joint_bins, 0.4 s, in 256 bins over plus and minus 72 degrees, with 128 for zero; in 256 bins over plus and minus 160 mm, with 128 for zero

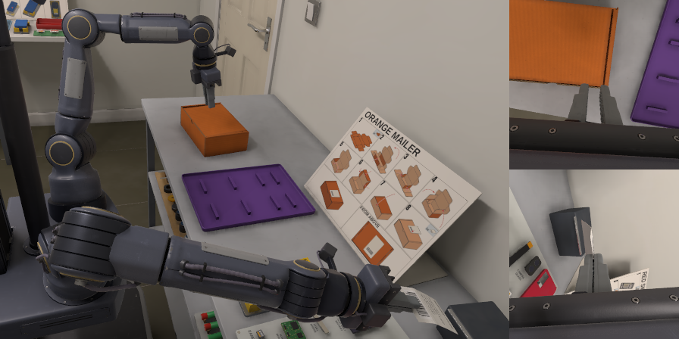R joints 73 28 52 76 20 11 -153, 608 -592 939, 95 -17 -28, 27 -6 96, 0. L joints -23 13 -8 78 -21 85 22, 470 213 960, 18 2 -98, 12 -99 0, 15. Torso joints 284. Base. Camera 126 -895 1479, 36 76 -54, 93 -36 12

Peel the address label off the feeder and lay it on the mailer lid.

174 117 168 150 128 129 130 0 128 128 128 128 128 128 128 34 129 128 128 128
